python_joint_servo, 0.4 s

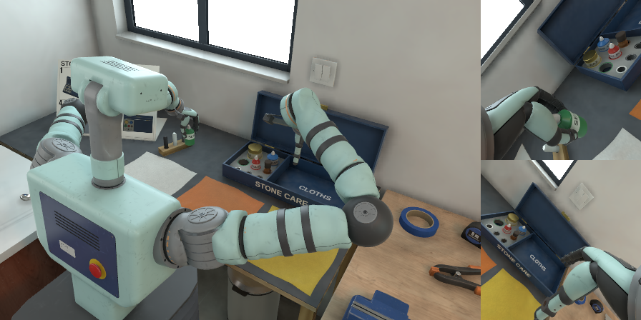R joints 93 90 -52 121 -124 102 -156, 460 -266 286, 0 0 -100, 100 0 0, 81, tips 13 -10 103, 18 89 104, 3 90 105. L joints 71 64 -47 109 90 -96 81, 552 199 141, -1 0 -100, -99 12 1, 29, tips 13 -14 104, 18 -55 105, 4 -55 105. Torso joints 233. Base. Camera -350 -564 849, 70 43 -57, 54 -84 3
right.servo_j([1.631, 1.578, -0.903, 2.107, -2.170, 1.778, -2.727])
right.gripper.move(0.081)
right.move_thumb(0.013, -0.010, 0.103)
right.move_index(0.018, 0.089, 0.104)
right.move_middle(0.003, 0.090, 0.105)
left.servo_j([1.243, 1.114, -0.818, 1.907, 1.565, -1.671, 1.406])
left.gripper.move(0.029)
left.move_thumb(0.013, -0.014, 0.104)
left.move_index(0.018, -0.055, 0.105)
left.move_middle(0.004, -0.055, 0.105)
torso.move(0.233)
base.move(0.000, 0.000, 0.000)

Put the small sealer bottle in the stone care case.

right.servo_j([1.630, 1.579, -0.902, 2.107, -2.168, 1.777, -2.727])
left.servo_j([1.275, 0.953, -0.807, 1.754, 1.555, -1.566, 1.084])
left.gripper.move(0.014)
left.move_thumb(0.014, -0.034, 0.100)
left.move_index(0.017, -0.044, 0.101)
left.move_middle(0.004, -0.048, 0.103)
